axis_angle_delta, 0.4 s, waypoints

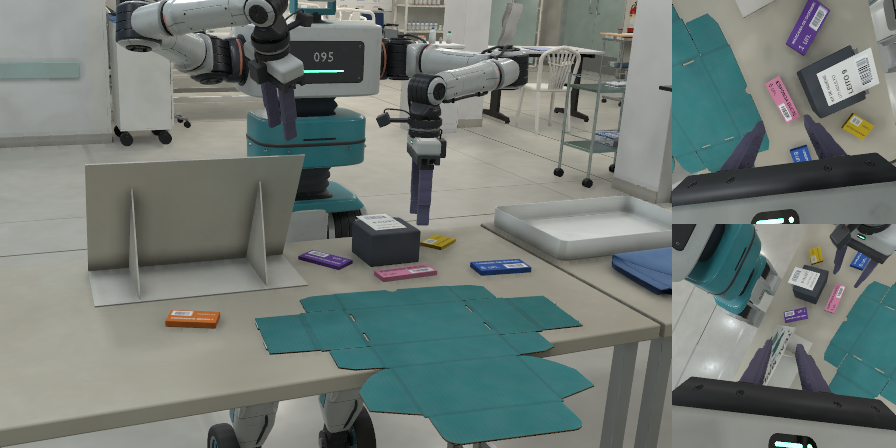R 417 -184 326, -38 25 -89, 90 31 -30, 43. L 456 106 138, 0 1 -100, -95 30 1, 73. Base. Camera 1892 -666 607, -89 36 -29, 37 93 3

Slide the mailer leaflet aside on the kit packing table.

right position: 1.0 1.1 -2.6; rotation: -0.18 0.51 -0.84 22.7; gripper: 4.4
left position: -0.8 -2.1 -5.3; rotation: -0.01 -0.02 1.00 19.3
base: 0.0 0.0 0.0
